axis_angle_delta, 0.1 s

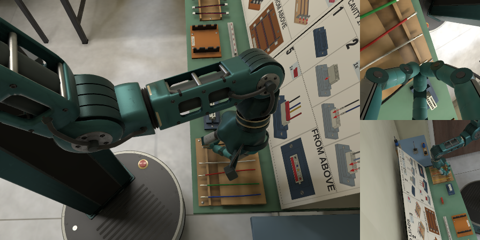R 231 283 837, -38 -18 -91, -92 15 36, 2, tips 0 -10 152, 8 4 151, -8 5 152. Base. Camera 362 77 1409, -36 30 -88, 71 70 -5

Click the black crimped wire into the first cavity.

position: 0.1 0.5 0.1; rotation: 0.77 -0.59 0.24 8.4; gripper: 0.0; thumb: 0.0 0.1 -0.1; index: -0.1 0.0 -0.1; middle: 0.3 -0.2 -0.1
base: 0.0 0.0 0.0
